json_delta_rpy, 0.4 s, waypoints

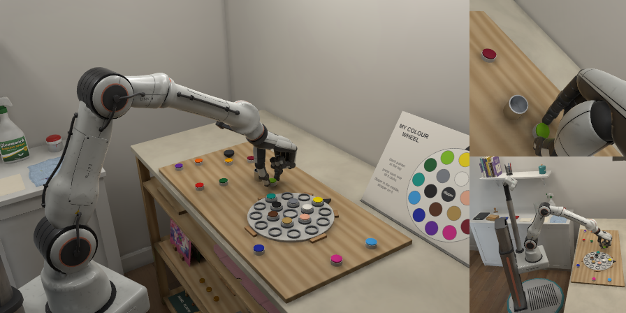R 713 -153 47, 0 0 -100, 99 -16 0, 12, tips 21 42 176, 22 88 178, 9 62 100, -14 57 89, -30 56 80. Base. Camera -442 -905 805, 71 55 -44, 58 -81 -7

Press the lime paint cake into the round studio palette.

{"arm": {"position": {"x": -8.1, "y": -42.6, "z": 37.4}, "rotation": {"roll": 0.1, "pitch": -0.1, "yaw": -12.0}, "grip": 0.00, "thumb": {"thumb_x": 0.9, "thumb_y": 10.5, "thumb_z": -1.7}, "index": {"index_x": 1.5, "index_y": -9.5, "index_z": -2.5}, "middle": {"middle_x": 0.1, "middle_y": 0.1, "middle_z": -5.5}, "ring": {"ring_x": 0.1, "ring_y": 1.0, "ring_z": -5.5}, "little": {"little_x": 0.1, "little_y": 1.3, "little_z": -4.3}}}
